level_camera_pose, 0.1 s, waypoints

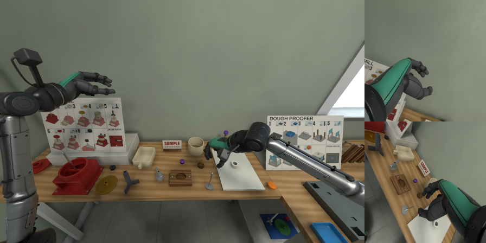R 129 403 329, 0 100 0, -55 0 84, 36, tips 15 21 124, 23 72 125, 6 73 125, -10 40 66, -21 39 59. L -262 131 432, 69 38 62, 52 34 -78, 36, tips 15 -21 124, 24 -72 125, 7 -72 125, -10 -40 66, -21 -39 59. Base. Camera 595, 0 54 84, 100 0 0
R532601332500600500445500584036t500500500i500500500m500500500r500500500l500500500 L435533358569538562552534422036t500500500i500500500m500500500r500500500l500500500 B500500500

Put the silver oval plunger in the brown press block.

R532603332500600500445500584036i500499500 Li500501500m500499500
